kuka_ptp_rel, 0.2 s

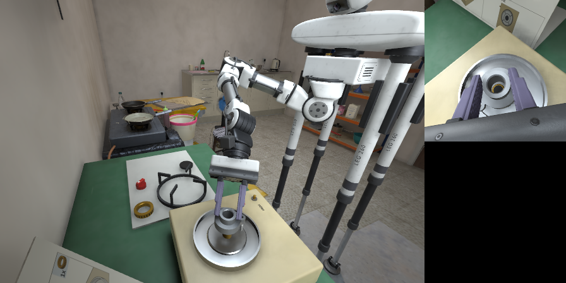R joints 51 108 -99 122 73 -28 -144, 754 191 151, 48 59 -65, 78 -63 1, 36. Torso joints 607. Base. Camera 937 440 471, -43 -79 -44, -88 47 3

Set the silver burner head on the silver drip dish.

PTP_REL {A1 -0.55, A2 -0.08, A3 -0.67, A4 -0.54, A5 0.94, A6 0.73, A7 -1.93}
GRIP(26.1)
